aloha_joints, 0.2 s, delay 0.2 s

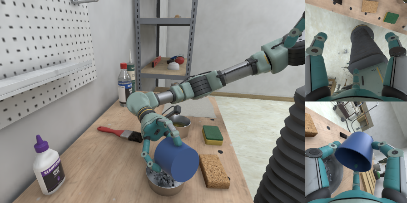R joints 49 40 -37 54 -79 100 119, 586 -235 123, 12 98 -18, 87 -1 50, 83, tips 0 -50 146, 42 25 146, -43 26 147. L joints 124 5 -83 88 -99 124 -45, 379 -56 395, 0 0 -100, 0 -100 0, 142, tips 0 82 147, 71 -41 147, -71 -41 147. Torso joints 415. Camera 808 2 415, -50 -76 -41, -84 55 1
[2.166, 0.083, -1.440, 1.533, -1.736, 2.171, -0.784, 1.00, 0.000, 0.082, 0.147, 0.071, -0.041, 0.147, -0.071, -0.041, 0.147, 0.863, 0.703, -0.649, 0.948, -1.376, 1.749, 2.081, 0.59, 0.000, -0.050, 0.146, 0.042, 0.025, 0.146, -0.043, 0.026, 0.147, 0.415]

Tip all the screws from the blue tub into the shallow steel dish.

[2.166, 0.083, -1.440, 1.534, -1.736, 2.171, -0.784, 1.00, 0.000, 0.082, 0.147, 0.071, -0.041, 0.147, -0.071, -0.041, 0.147, 1.013, 0.758, -0.802, 1.098, -1.590, 1.698, 2.224, 0.48, 0.000, -0.034, 0.144, 0.017, 0.012, 0.140, -0.017, 0.010, 0.140, 0.415]
